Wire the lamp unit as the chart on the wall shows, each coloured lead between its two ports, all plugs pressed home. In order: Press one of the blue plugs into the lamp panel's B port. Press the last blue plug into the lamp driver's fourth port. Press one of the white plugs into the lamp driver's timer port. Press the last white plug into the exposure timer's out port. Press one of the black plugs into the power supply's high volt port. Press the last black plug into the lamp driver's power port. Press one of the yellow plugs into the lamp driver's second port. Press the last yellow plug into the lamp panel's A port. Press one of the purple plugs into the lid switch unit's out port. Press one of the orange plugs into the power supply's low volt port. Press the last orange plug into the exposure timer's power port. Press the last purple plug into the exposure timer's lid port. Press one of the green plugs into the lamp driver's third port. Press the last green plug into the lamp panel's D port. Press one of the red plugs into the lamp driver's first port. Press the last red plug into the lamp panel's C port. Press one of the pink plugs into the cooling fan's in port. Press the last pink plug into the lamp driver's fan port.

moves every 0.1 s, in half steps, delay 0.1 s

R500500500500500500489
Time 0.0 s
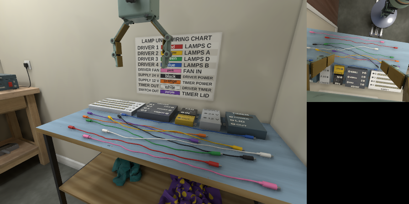C517 R489508384500600500407500538176e408360326

R498508506501508504500
R497524518503520511464
R496548534506538523500
R494568550507556533460
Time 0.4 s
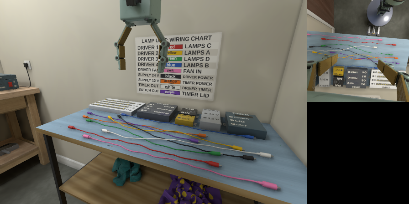C517 R488513388493600502414492551144e414364329

R491580560504566543466
R488586563501568546500
R488588561499568548466
R487588559496564549500
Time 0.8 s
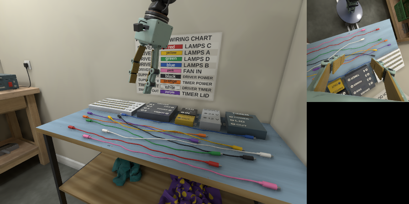C517 R486530400466593511454473584101e434383338

R485588558492560548460
R484586556488556547465
R482582555486554548500
R484582554484552549473
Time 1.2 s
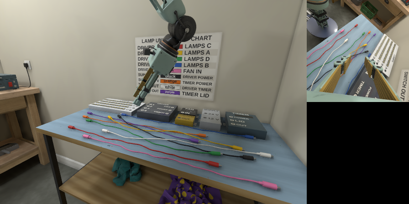C517 R482547412443580520501476597052e451407346

R482582553482548549500
R482576549480542546480
R485558537486532535500
R491538524491520524500
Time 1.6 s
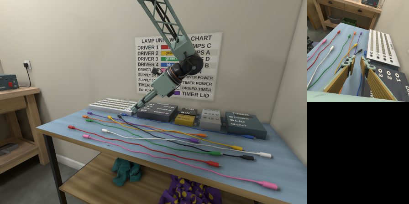C517 R479562422428564527533497594023e463431352

R495516511497512512500
hold
hold
hold
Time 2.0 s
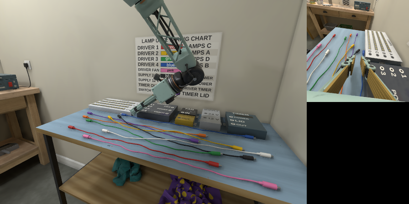C517 R478564423426560530538500593023e465435352

hold
R497500503
R483500510498500493500
R466500517494500484500
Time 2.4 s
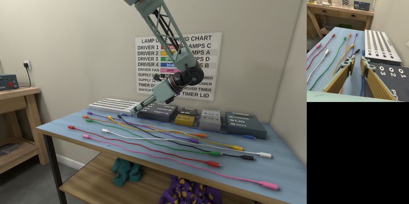C517 R477565424427561530538500593023e464433353

R442498527489500474500
R432500534485500466500
R424500538484500462500
R431502536486500463500
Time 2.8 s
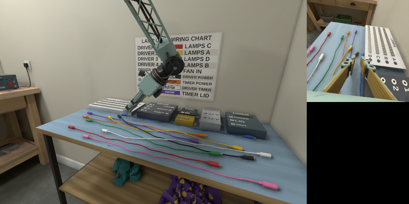C517 R464565431441577525538500592023e448415360

R452512528489500474500
R474520517494500486500
R493518508
R498506501498500499500
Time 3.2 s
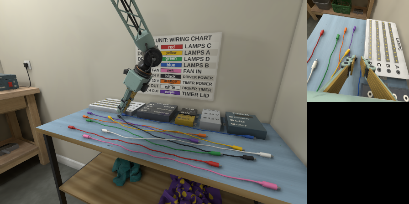C517 R457568435451585521539499592023e439409365

hold
hold
hold
R500502500
R500504500
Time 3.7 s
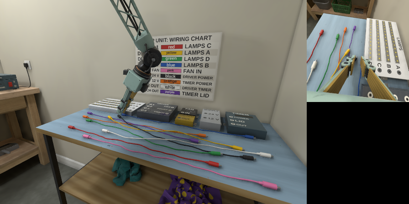C517 R457568435451585521539500592023e439409365

R500506500
R500506500
R500506500
R502506501
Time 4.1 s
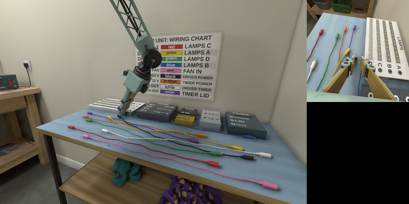C517 R457569435451585521539500592023e439410365

R500508500
R500500500
hold
hold
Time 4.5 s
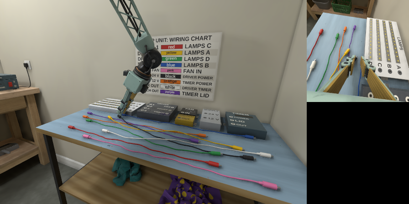C517 R457569435451585521539500592023e439409365

hold
hold
hold
R503502488500498500500
R505502476
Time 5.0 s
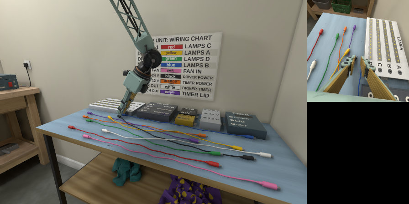C517 R457569435451585521539500592023e439409365

R508502471
R508498471
R507492477
R510484480499500502500
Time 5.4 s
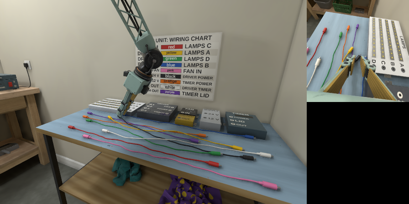C517 R459569429451585521538499592023e441408362

R534482483504500514500
R565486484510498530500
R587494482515498540500
R585496481517500542500
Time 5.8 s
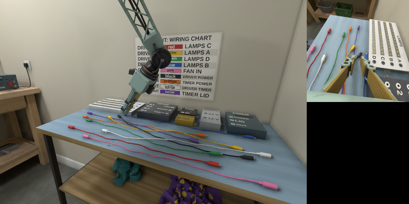C517 R468566425441577524538500593023e453419356

R567498484515502534500
R545502490512502524500
R520500495508502515500
hold
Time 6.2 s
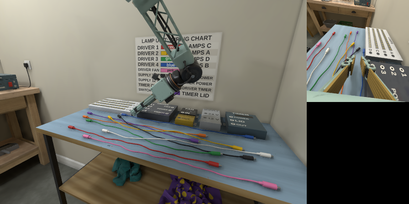C517 R480565423427562529538501593023e466436352

hold
hold
R488500507497500495503
R469500512495500488510
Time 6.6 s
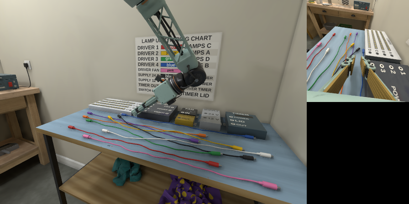C517 R480565422426560530538500592023e466435352

R448498520494500479500
R437496523491500474508
R430494527488500471500
R428496527486500471505
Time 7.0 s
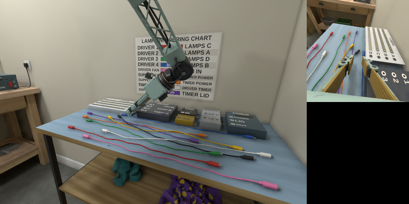C517 R469565427435571528539499592040e453419357

R430500525486498471500
R439504524489498474500
R461514518492498483500
R485522510494500492500
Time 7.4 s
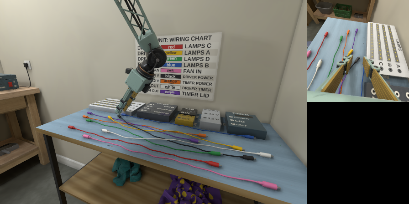C517 R455566432449583522539499592045e439406363

R501522504
R501514502
R500508500
hold
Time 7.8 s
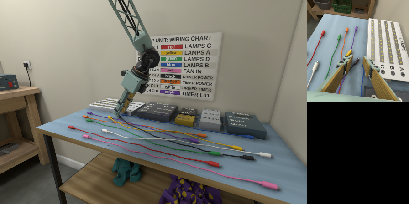C517 R455569433451585520539500592045e438408365

R497506495500500500500
R496506491
R495506488
R496506491
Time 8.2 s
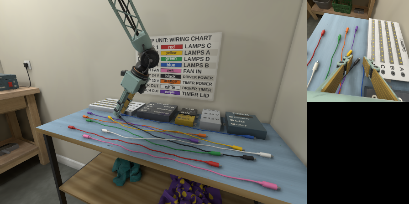C517 R454569432451585521538499592044e438407364

R497504495
R499504498
hold
hold
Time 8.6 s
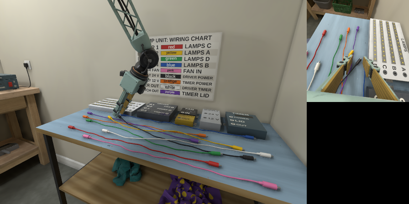C517 R454569431451585521539499592044e438407364

hold
hold
hold
hold
